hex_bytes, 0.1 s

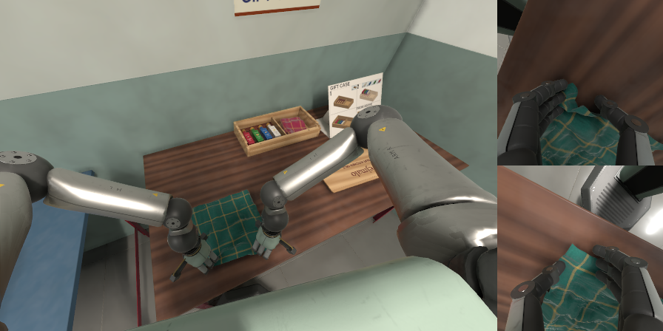R 71 716 209, -1 100 -1, -60 -2 -80, 47, tips 0 -32 145, 23 28 147, 0 32 147, -23 32 147. L -170 715 157, 0 100 0, -84 1 55, 46, tips 0 32 145, 23 -28 147, 0 -31 147, -23 -33 146. Base. Head -12 50. Camera 1535, 0 77 64, 100 0 0

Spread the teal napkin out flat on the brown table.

8057F480080080080089F8008008008008008008007E580F80080080080980B7FF8008008008B580080080080080080080080080080081D805800800800800800
